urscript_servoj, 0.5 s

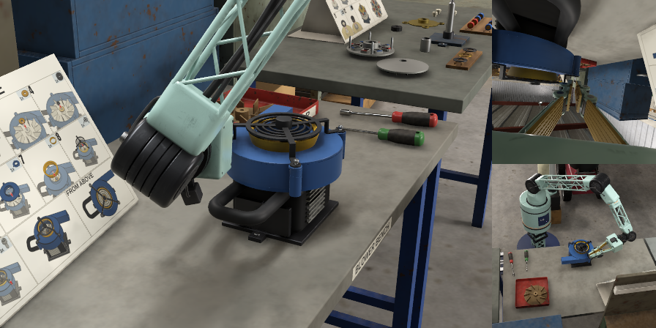R joints -18 62 80 -58 98 -32, 834 -33 177, -20 -96 -21, 98 -21 0, 8. Torso joints 104. Base. Camera 817 1106 603, -3 -92 -40, -100 3 0
servoj([-0.3209, 1.0876, 1.3975, -1.0191, 1.7031, -0.5621])
rq_move(244)
set_torso([0.104])
set_base([0.000, 0.000, 0.0000])

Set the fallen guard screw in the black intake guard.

servoj([-0.3215, 1.0922, 1.3995, -1.0203, 1.6998, -0.5568])
rq_move(255)
